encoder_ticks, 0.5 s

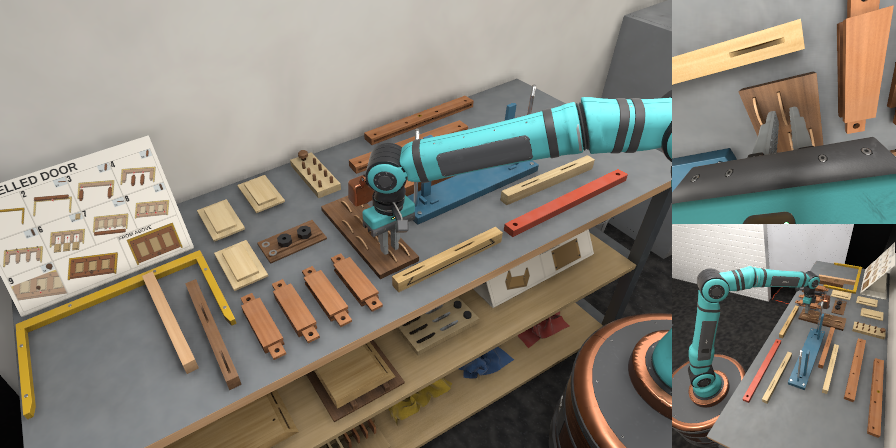R joints -58 17 91 0 72 51, 459 642 47, 0 0 -100, -13 99 0, 18. Base. Camera -362 1011 915, 72 -21 -66, -35 -93 -8
1385,2240,3079,2048,2871,2623,18,0,0,2048

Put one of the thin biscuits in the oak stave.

1386,2244,3094,2047,2852,2623,18,0,0,2048
